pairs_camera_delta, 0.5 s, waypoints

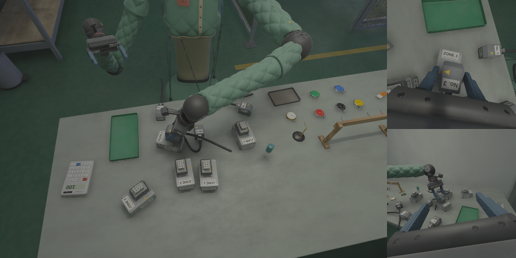R -331 -277 894, 51 77 -37, -84 35 -42, 110. L -85 8 909, -45 38 81, 24 -82 52, 58. Camera 875, -1 -53 -85

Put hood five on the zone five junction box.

R: position x=+0 y=+1 z=+0 | L: position x=+5 y=-31 z=-35 rotation rx=-0.4 ry=-0.4 rz=-1.6
